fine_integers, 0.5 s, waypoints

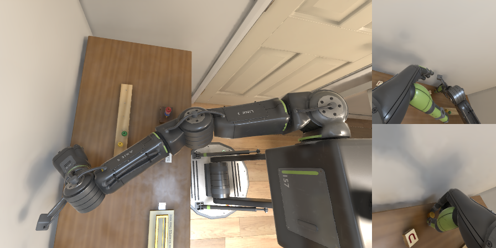R 689 -117 16, 0 -1 -100, 71 -70 0, 4, tips 15 32 125, 16 59 127, 6 43 74, -10 41 66, -22 39 59. L 591 110 259, -1 -95 -30, -97 -7 24, 96, tips 15 12 123, 21 -106 124, 4 -106 125, -13 -107 122, -28 -104 102. Camera 480 -100 662, -22 -22 -95, -98 5 21
68911,-11684,1614,28961,12067,-47,432,1487,3193,12503,1550,5911,12677,636,4339,7440,-994,4062,6639,-2166,3943,5904,59115,11034,25866,15547,-12164,8878,9600,1502,1195,12310,2112,-10563,12425,396,-10616,12531,-1257,-10692,12153,-2815,-10436,10223

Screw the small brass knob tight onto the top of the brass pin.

67711,-12449,4927,28737,12908,283,0,1590,4243,12136,1697,4857,12264,641,4355,6877,-989,4058,6078,-2051,4043,5562,59132,11033,25857,15557,-12177,8877,9600,1502,1195,12310,2112,-10563,12425,396,-10616,12531,-1257,-10692,12153,-2815,-10436,10223
